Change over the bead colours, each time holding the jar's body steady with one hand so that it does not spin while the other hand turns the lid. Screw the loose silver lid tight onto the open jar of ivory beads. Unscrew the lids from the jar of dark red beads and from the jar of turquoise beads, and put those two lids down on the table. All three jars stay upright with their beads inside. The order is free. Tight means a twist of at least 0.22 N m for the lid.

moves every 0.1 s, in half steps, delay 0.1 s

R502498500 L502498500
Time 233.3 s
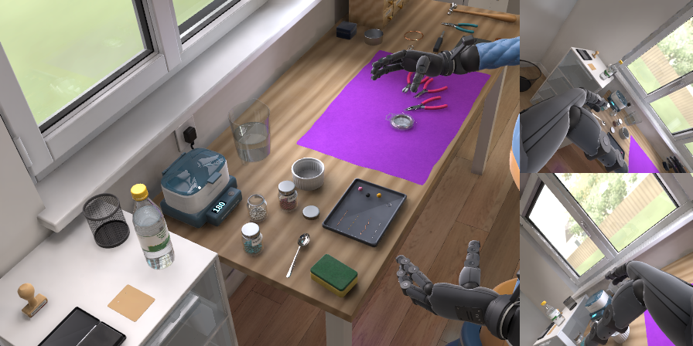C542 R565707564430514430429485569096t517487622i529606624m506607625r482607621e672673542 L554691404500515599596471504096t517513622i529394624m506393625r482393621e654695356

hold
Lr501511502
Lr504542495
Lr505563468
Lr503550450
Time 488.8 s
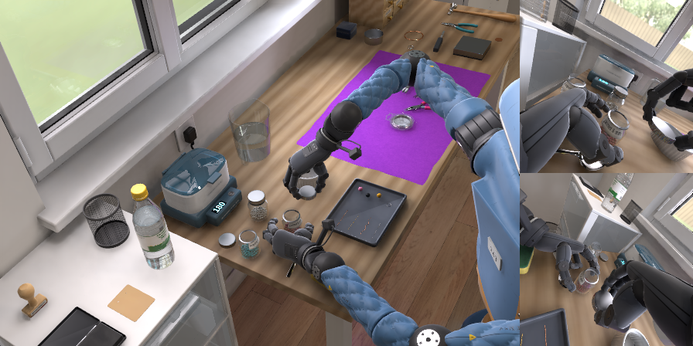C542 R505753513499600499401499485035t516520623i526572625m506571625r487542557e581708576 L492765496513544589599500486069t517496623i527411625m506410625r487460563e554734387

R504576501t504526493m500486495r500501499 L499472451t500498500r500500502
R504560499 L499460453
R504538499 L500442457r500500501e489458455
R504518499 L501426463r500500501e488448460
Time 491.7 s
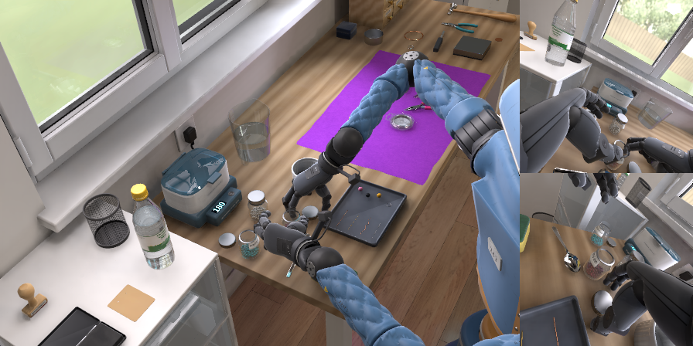C542 R505770513500600500401500489065t517508624i527589625m506590624r487540565e580709576 L490739478513544589599500486065t517494623i527413625m506413625r487460567e550717366

Rm500500499r500500501
Rt500501500m500499500r500500501
Rm500497500
Rm500495501
R502480500
R502456500m500496500
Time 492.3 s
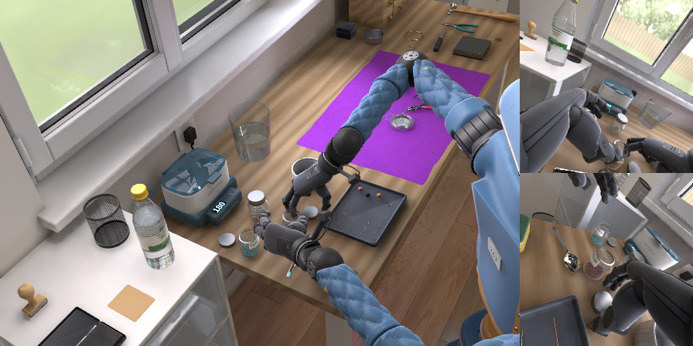C542 R505769513501600500401501489061t517508624i527585625m506587624r487540567e580709576 L490739478513544589599500486065t517494623i527413625m506413625r487460567e550717366

R504434499m500498500
R504420499
R499416496500502500500
R496418491500506500500
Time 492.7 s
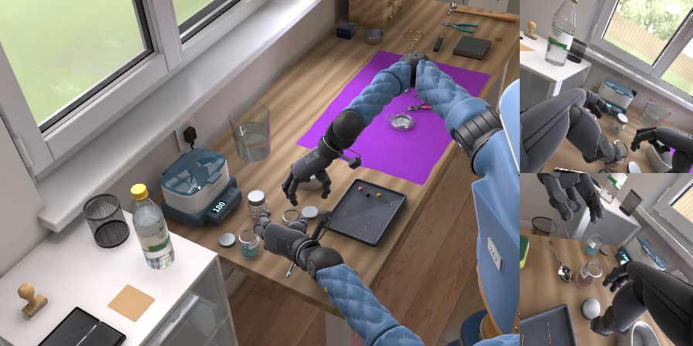C542 R505755513500600500401500489060t517509624i527585625m506585624r487540567e581710577 L490739478513544589599500486065t517494623i527413625m506413625r487460567e550717366

R481438473500520500500m500501500e449422479
R459468447500536500500e413388450
R454490431500538500500e400382425
R460494440500534502500
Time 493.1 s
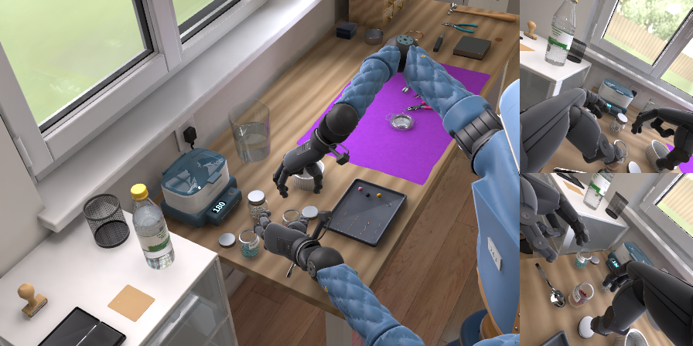C542 R499745505501600500400501508060t517509624i527585625m506585624r487540567e571693571 L490739478513544589599500486065t517494623i527413625m506413625r487460567e550717366

R475496464500524500500
R491498485500512500500
hold
hold
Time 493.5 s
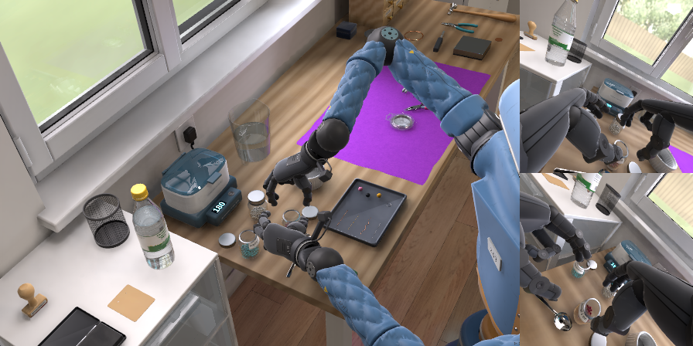C542 R494745499501600500403501523060t517509624i527585625m506585624r487540567e559680560 L490739477513544589599500486065t517494623i527413625m506413625r487460567e550717366

hold
R502518498500506502500t500501500i500499500m500499500
R502540500500512502500t500513499i500494500m500494499r500500499
R502548500500514500500t500502500i500498500m500498500r500500501
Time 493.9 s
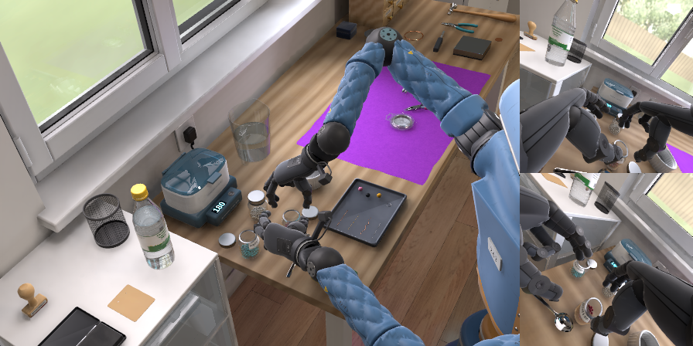C542 R493748499500600500403500526059t517509624i527584625m506585624r487540567e558680559 L490739477513544589599500486065t517494623i527413625m506413625r487460567e550717366

R504544499500514500500t500511499i500494499m500494499r500500499 L504496499
R504524499500508502500t500496500i500501500m500500501r500500501
R504506499
hold
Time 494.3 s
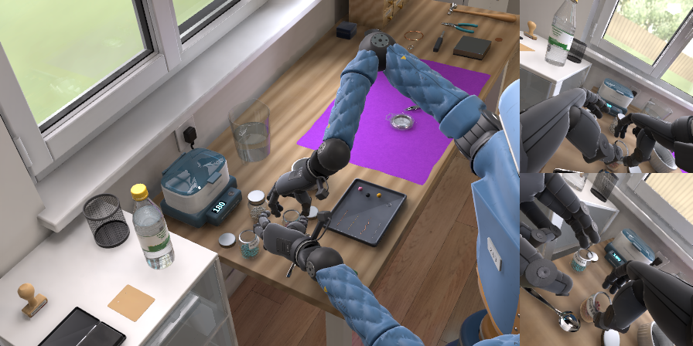C542 R494756499499600500406499533048t517516623i527581624m506581624r487540567e554682557 L490739477513544589599500486065t517494623i527413625m506413625r487460567e550717366

R502496500m500501500
Rt500503500i500497500m500497500
Rt500509500i499491500m500491500
Rt500512500i499488500m500488500
Rt500511500i499488500m500487500
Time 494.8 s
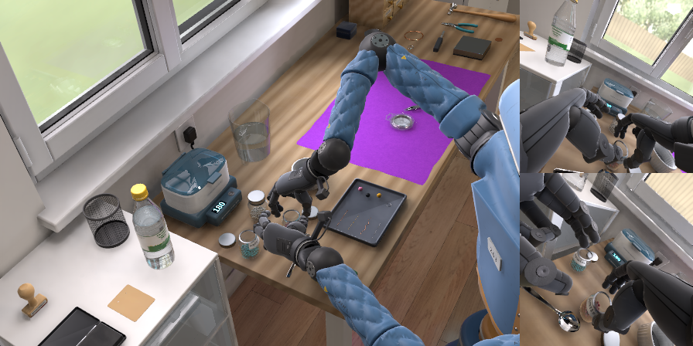C542 R494756499499600500406499533046t517515623i526579625m506578625r487540567e554682557 L490739477513544589599500486065t517494623i527413625m506413625r487460567e550717366

Rt500508500i500495500m500494500
Rt500501500i500499500m500499499r500500499
Rt501509498i500496499m500496498r500500497
Rt501517495i499491497m500492496
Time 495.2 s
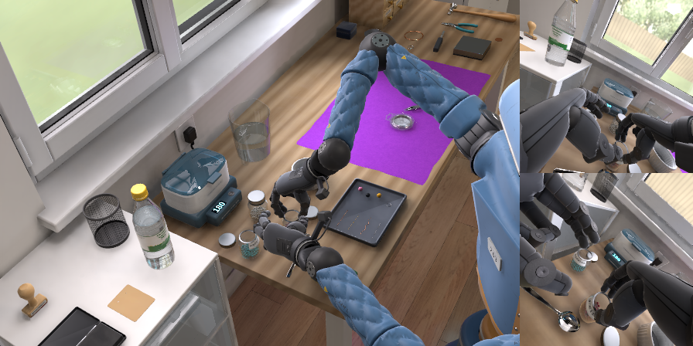C542 R494756499499600500406499533032t517522624i526571625m506570625r487540567e554682557 L490739477513544589599500486065t517494623i527413625m506413625r487460567e550717366

Rt501519494i499490497m500490496r500500497
Rt501520494i499488497m500488496r500500497
Rt502520495i499489498m500489497r500500497
Rr500500497
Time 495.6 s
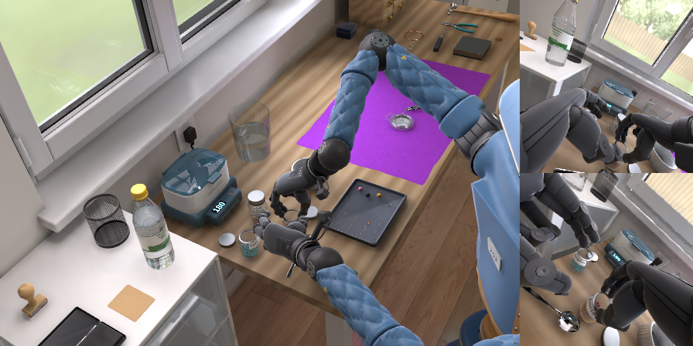C542 R494756499499600500406499533029t517523623i526570624m506569624r487540563e554682557 L490739477513544589599500486065t517494623i527413625m506413625r487460567e550717366

Rr500500497
hold
Rr500501497
R502488500
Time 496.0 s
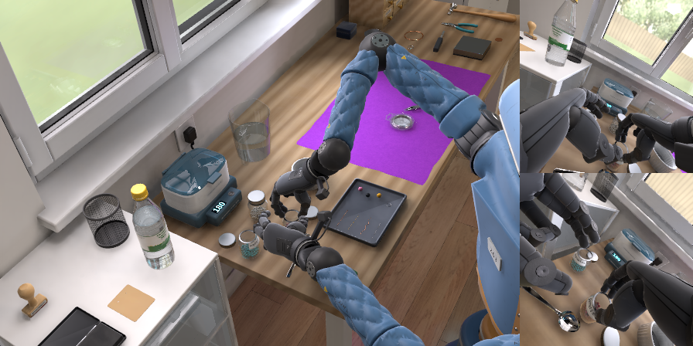C542 R494756499499600500406499533029t517523623i526569625m506569625r487540559e554682557 L490739477513544589599500486065t517494623i527413625m506413625r487460567e550717366

R502470502
R501462514500494500500r500501499
R499474537500484500500
R497490558500476500500
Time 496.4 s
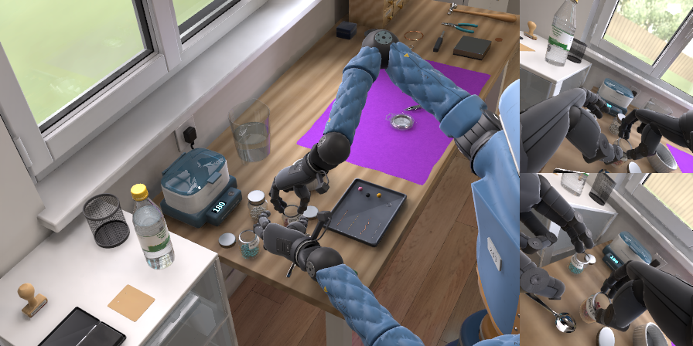C542 R493750502499600500405499530029t517523623i526569625m506569625r487542557e559683562 L490739477513544589599500486065t517494623i527413625m506413625r487460567e550717366

R494496564500472500500
R494498564500472500500
R496498564500472500500
R496502556502476500500
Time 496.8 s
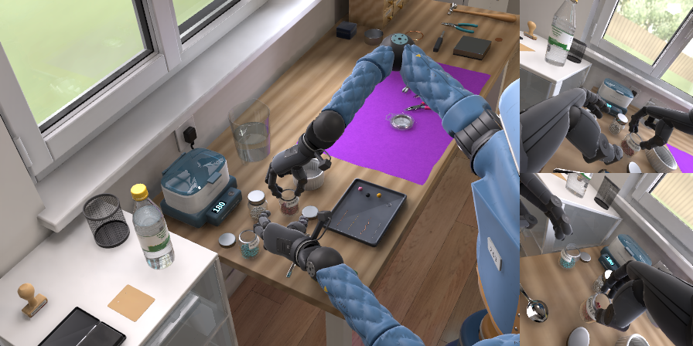C542 R492750514500600499401500512029t517523623i526569625m506569625r487542557e570693571 L490739477513544589599500486065t517494623i527413625m506413625r487460567e550717366

R499512535502486502500
R501520514500494502500
R503522504
R502518502
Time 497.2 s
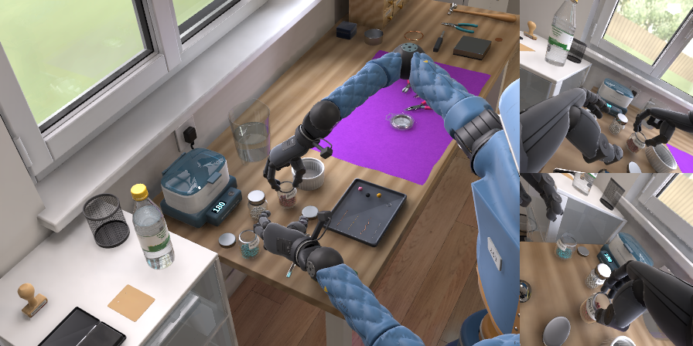C542 R491753523499600499400499500029t517523623i526569625m506569625r487542557e576702575 L490739477513544589599500486065t517494623i527413625m506413625r487460567e550717366

hold
hold
hold
hold
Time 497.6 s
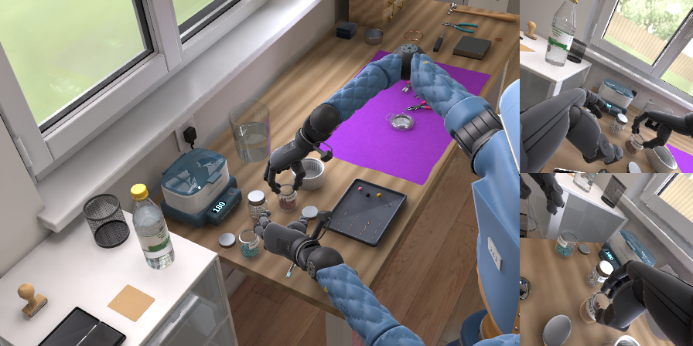C542 R491756523499600499400499500029t517523623i526569625m506569625r487542557e576702575 L490739477513544589599500486065t517494623i527413625m506413625r487460567e550717366

hold
hold
R504500497t501511498i500495499m500495499
Rt500501500i500499500m500499500
Rt500499500i500501500m500501500
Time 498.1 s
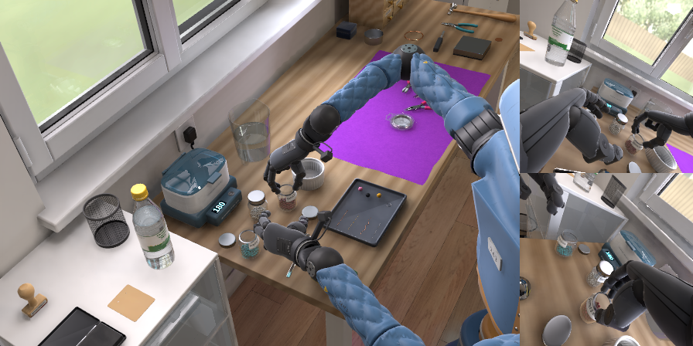C542 R491756523499600499400499500030t517522623i526569625m506569625r487542557e576702575 L490739478513544589599500486065t517494623i527413625m506413625r487460567e550717366

Rt500499500i500502500m500502500
Rt500499500i500502500m500502500
Rt500498500i500503500m500502500
Rt500491500i501509500m500510500r500499504
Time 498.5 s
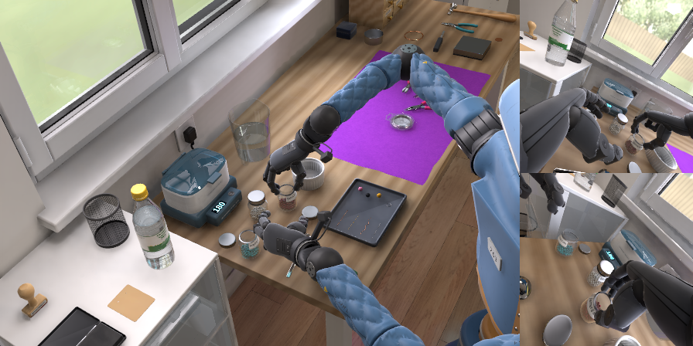C542 R491756523499600499400499500035t517520623i526572625m506572625r487542557e576702575 L490739477513544589599500486065t517494623i527413625m506413625r487460567e550717366

Rt500487500i501513500m500514500r500499505
Rt500488500i501512499m500513499r500499505
Rt500493500r500499505
Ri500503500m500503500r500499505
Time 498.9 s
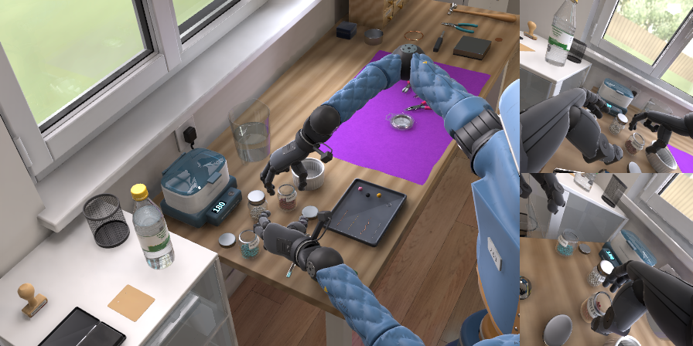C542 R491756523499600499400499500061t517508623i527585624m506586625r487541562e576702575 L490739477513544589599500486065t517494623i527413625m506413625r487460567e550717366

hold
hold
hold
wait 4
R504484499
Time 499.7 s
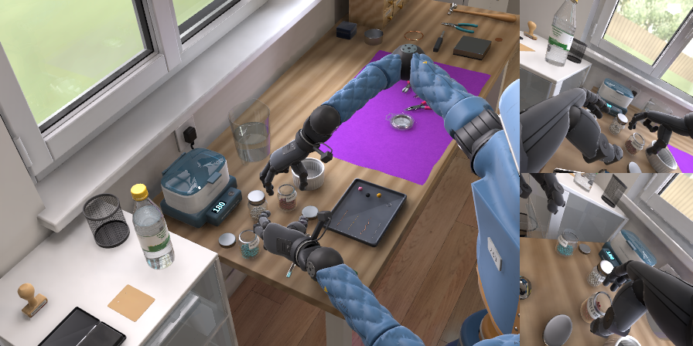C542 R491756523499600499400499500065t516506623i527587625m506588625r487540566e576702575 L490739477513544589599500486065t517494623i527413625m506413625r487460567e550717366

R504462499
R498440502501500506500
R489424506501500516500
R478418510500500531500
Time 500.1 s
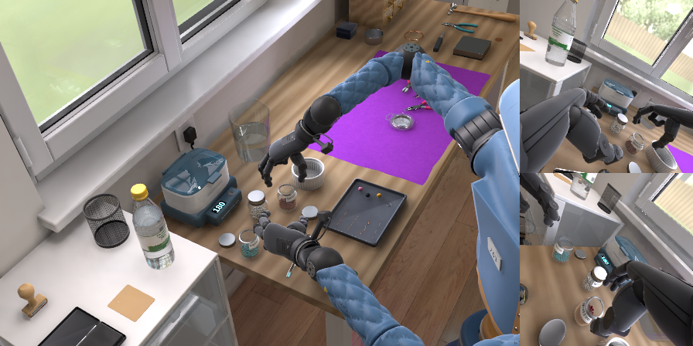C542 R490747523495600500400495500065t516506623i527587625m506588625r487540566e577702575 L490739477513544589599500486065t517494623i527413625m506413625r487460567e550717366

R467420517498500545500
R465428517499500547500
R470442514500500541500
R481462508501500526500
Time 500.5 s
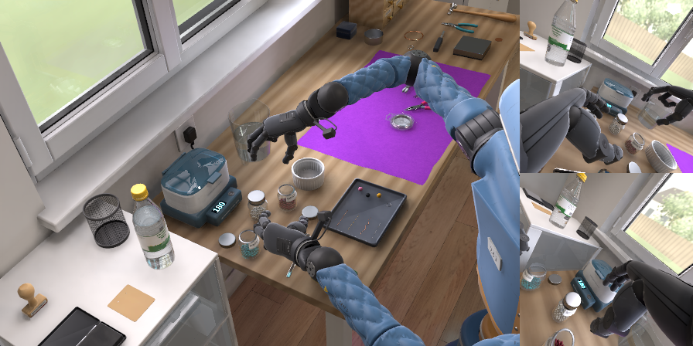C542 R482731527465594499406465500065t516506623i527587625m506588625r487540566e581708577 L490739478513544589599500486065t517494623i527413625m506413625r487460567e550717366

R494482503500500512500
hold
hold
hold
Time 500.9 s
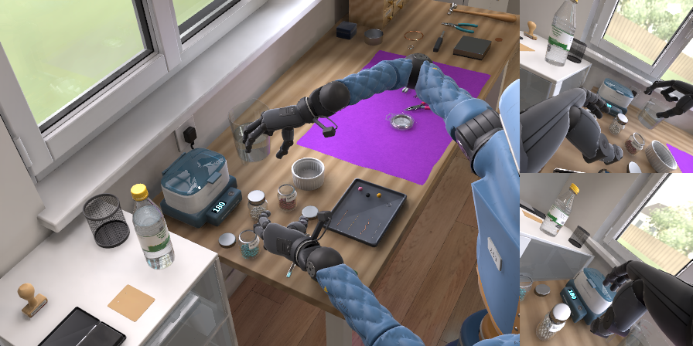C542 R480728528457590500410457500065t516506623i527587625m506588625r487540566e583711577 L490739477513544589599500486065t517494623i527413625m506413625r487460567e550717366

hold
R502498500
hold
R504498499
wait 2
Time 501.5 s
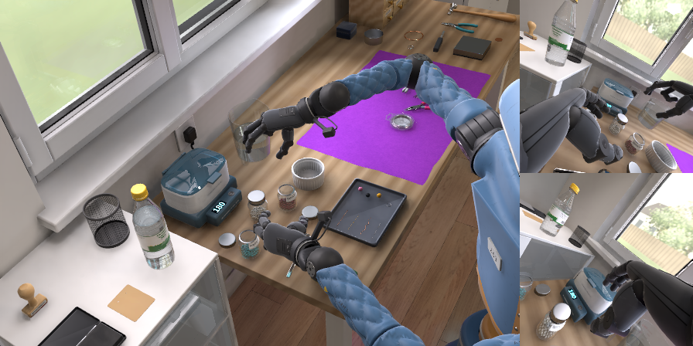C542 R480728528457590500410457500065t516506623i527587625m506588625r487540566e583711577 L490739477513544589599500486065t517494623i527413625m506413625r487460567e550717366

hold
hold
hold
hold
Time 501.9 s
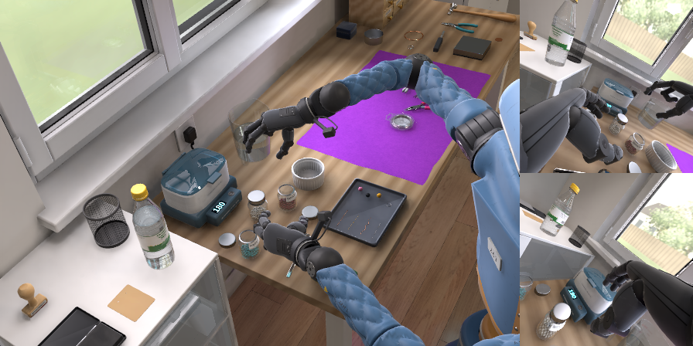C542 R480728528457590500410457500065t516506623i527587625m506588625r487540566e583711577 L490739477513544589599500486065t517494623i527413625m506413625r487460567e550717366

hold
hold
hold
hold
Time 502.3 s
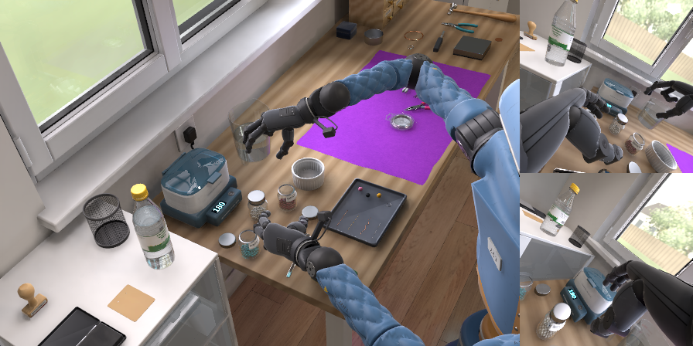C542 R480728528457590500410457500065t516506623i527587625m506588625r487540566e583711577 L490739477513544589599500486065t517494623i527413625m506413625r487460567e550717366

done
